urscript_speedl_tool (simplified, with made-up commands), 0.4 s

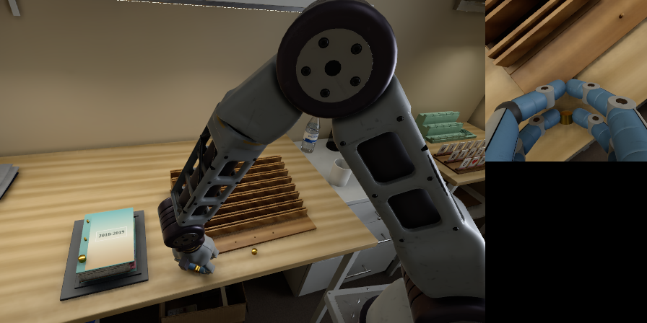R -48 636 427, 11 94 31, 95 -1 -30, 0, tips 18 -7 146, 18 7 147, -18 14 147, -18 -15 147. Base. Camera 1458, 6 58 81, 100 -10 0

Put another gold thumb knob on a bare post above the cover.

speedl(in_tool([0.005, 0.001, -0.021, 0.00, 0.15, -0.02]), a=5)
rq_move(255)
set_thumb([0.000, 0.002, 0.000])
set_index([0.000, 0.000, 0.000])
set_middle([0.000, -0.003, -0.001])
set_ring([0.000, 0.001, 0.001])
set_base([0.000, 0.000, 0.000])
